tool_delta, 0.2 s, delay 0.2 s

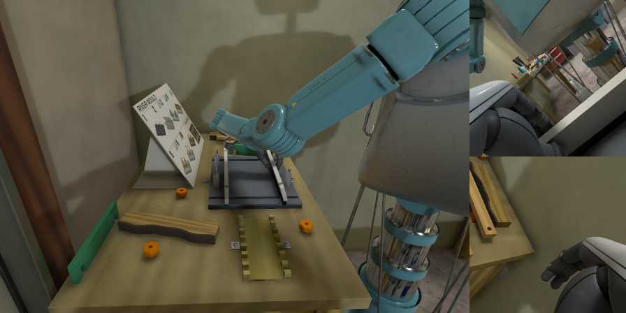R 345 288 1073, -1 100 1, -53 -1 85, 57, tips 15 11 124, 22 82 126, 4 83 126. L 136 376 755, 36 93 0, -93 36 -6, 6, tips 15 -37 125, 21 -58 126, 5 -59 125. Base. Camera 431, 1 41 91, 100 -2 0

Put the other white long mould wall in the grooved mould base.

R500500500500500500501t500500500i500500500m500500500 L499501504500501498494t502483494i499513495m499505498 B500500500
